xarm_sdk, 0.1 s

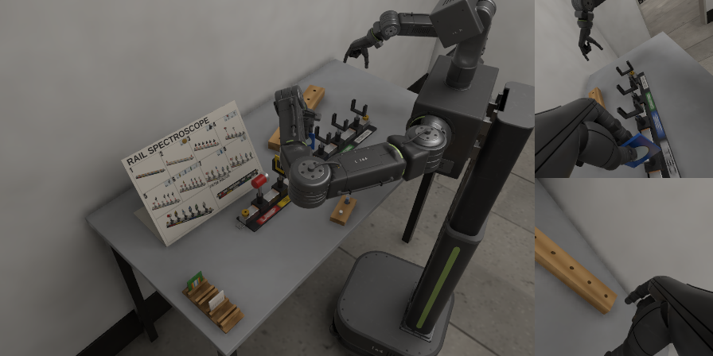R 442 -391 211, 0 0 -100, 100 0 0, 52, tips 13 -4 105, 12 83 105, 6 36 62, -8 34 55, -18 33 50. L 416 115 234, -10 4 -99, -8 100 5, 0, tips 12 -31 105, 19 -42 106, 5 -44 106, -8 -35 47, -18 -35 43. Base. Camera 15 1116 1113, 34 -62 -71, -88 -47 -1
right.set_servo_cartesian([441.8, -390.8, 210.7, 179.9, -0.2, 90.2])
right.set_gripper_position(545)
right.move_thumb(12.5, -4.4, 104.5)
right.move_index(12.3, 83.3, 105.2)
right.move_middle(5.6, 36.4, 61.9)
right.move_ring(-8.4, 33.6, 55.3)
right.move_little(-17.8, 32.7, 50.1)
left.set_servo_cartesian([415.5, 115.2, 233.6, 177.3, -5.7, -175.0])
left.set_gripper_position(0)
left.move_thumb(12.1, -31.5, 104.9)
left.move_index(19.1, -42.4, 105.5)
left.move_middle(4.7, -43.7, 105.9)
left.move_ring(-8.0, -35.3, 47.4)
left.move_little(-18.1, -34.7, 43.0)
base.move(0.0, 0.0, 0.0)

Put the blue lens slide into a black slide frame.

right.set_servo_cartesian([441.9, -391.3, 210.5, 179.9, -0.3, 90.2])
right.set_gripper_position(548)
right.move_thumb(12.5, -4.7, 104.5)
right.move_index(12.4, 83.2, 105.2)
right.move_middle(5.6, 36.8, 61.4)
right.move_little(-17.6, 32.6, 50.1)
left.set_servo_cartesian([420.0, 42.5, 230.1, 178.5, -6.8, -184.7])
left.set_gripper_position(2)
left.move_thumb(15.7, -50.3, 97.9)
left.move_index(18.1, -37.7, 103.3)
left.move_middle(4.4, -36.0, 102.1)
left.move_ring(-8.1, -35.4, 47.2)
left.move_little(-17.7, -33.9, 43.7)
base.move(0.0, 0.1, 0.0)
